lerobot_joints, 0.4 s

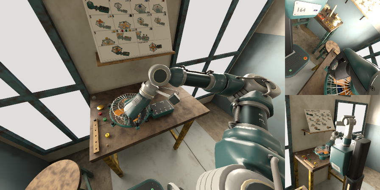R joints 92 64 -82 129 121 -68 -38, 293 -86 139, 0 1 -100, -19 98 0, 2, tips 15 35 124, 16 58 125, 7 45 63, -10 43 56, -22 42 51. Torso joints 562. Base. Head -21 43. Camera 69 -33 498, 71 -26 -66, -36 -93 -2
{"j1.pos": 91.7, "j2.pos": 64.3, "j3.pos": -81.6, "j4.pos": 128.9, "j5.pos": 121.2, "j6.pos": -68.2, "j7.pos": -38.4, "grip.pos": 2, "thumb_x.pos": 14.9, "thumb_y.pos": 34.6, "thumb_z.pos": 124.1, "index_x.pos": 15.9, "index_y.pos": 57.7, "index_z.pos": 125.2, "middle_x.pos": 6.5, "middle_y.pos": 45.2, "middle_z.pos": 63.0, "ring_x.pos": -9.7, "ring_y.pos": 43.0, "ring_z.pos": 55.8, "little_x.pos": -21.8, "little_y.pos": 41.8, "little_z.pos": 50.9, "t1.pos": 561.8, "forward.pos": 0.0, "left.pos": 0.0, "turn_left.pos": 0.0, "pan.pos": -20.8, "tilt.pos": 43.5}

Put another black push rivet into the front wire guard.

{"j1.pos": 91.4, "j2.pos": 64.3, "j3.pos": -81.7, "j4.pos": 128.7, "j5.pos": 121.0, "j6.pos": -68.0, "j7.pos": -38.7, "grip.pos": 0, "thumb_x.pos": 17.2, "thumb_y.pos": 51.0, "thumb_z.pos": 118.5, "index_x.pos": 18.6, "index_y.pos": 41.6, "index_z.pos": 119.1, "middle_x.pos": 6.4, "middle_y.pos": 44.7, "middle_z.pos": 63.2, "ring_x.pos": -10.2, "ring_y.pos": 42.6, "ring_z.pos": 55.9, "little_x.pos": -21.1, "little_y.pos": 41.0, "little_z.pos": 51.7, "t1.pos": 561.8, "forward.pos": 0.0, "left.pos": 0.0, "turn_left.pos": 0.0, "pan.pos": -20.8, "tilt.pos": 43.5}
